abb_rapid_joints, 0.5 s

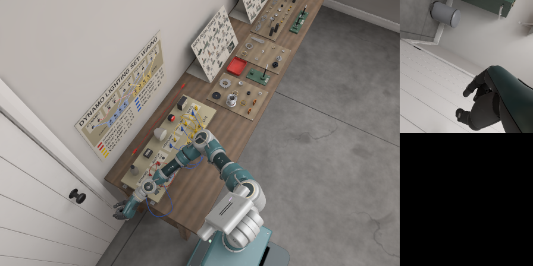R joints 63 33 -99 90 -49 4 30, 574 82 117, 82 43 -39, -51 84 -15, 13, tips 15 27 124, 15 67 126, 7 44 74, -10 40 66, -21 39 59. Torso joints 876. Base. Camera 112 157 1482, 20 -41 -89, -88 -48 2
MoveAbsJ [63.4,33.5,-98.7,90.4,-48.6,4.5,29.7], vmax, fine, tool0;
g_MoveTo 13.4;
Set_thumb [14.9,27.2,124.3];
Set_index [15.3,67.2,125.8];
Set_middle [6.6,44.0,74.3];
Set_ring [-10.2,40.2,65.9];
Set_little [-21.3,39.3,59.3];
Set_torso [876.4];
Set_base [0.0,0.0,0.0];

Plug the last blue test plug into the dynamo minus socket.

MoveAbsJ [74.8,33.5,-103.0,81.7,-56.5,41.2,21.6], vmax, fine, tool0;
g_MoveTo 13.9;
Set_thumb [14.6,26.6,123.7];
Set_index [15.1,67.1,125.3];
Set_middle [6.5,44.0,74.4];
Set_ring [-10.2,40.3,65.9];
Set_little [-21.1,39.2,59.4];
Set_base [0.0,0.1,0.0];
